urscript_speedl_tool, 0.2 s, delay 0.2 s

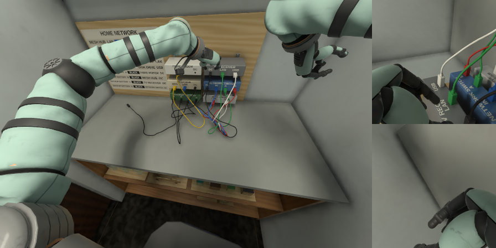R 363 151 323, 99 7 8, -7 100 -1, 16, tips 13 20 105, 13 59 106, 6 37 62. L 86 224 506, 13 71 69, -98 0 18, 16, tips 13 -19 104, 13 -59 105, 5 -36 63. Base. Head 18 37. Camera 501, -5 74 67, 100 6 0

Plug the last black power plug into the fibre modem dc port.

speedl(in_tool([0.000, 0.000, 0.000, 0.00, 0.00, 0.00]), a=5) # right
rq_move(206) # right
set_thumb([0.000, 0.000, 0.000]) # right
set_index([0.000, 0.000, 0.000]) # right
set_middle([0.000, 0.000, 0.000]) # right
speedl(in_tool([0.000, 0.024, 0.001, -0.02, 0.00, -0.05]), a=5) # left
rq_move(205) # left
set_thumb([0.000, 0.000, 0.000]) # left
set_index([0.000, 0.000, 0.000]) # left
set_middle([0.000, 0.000, 0.000]) # left
set_base([0.000, 0.000, 0.00])
set_head([0.00, 0.00])
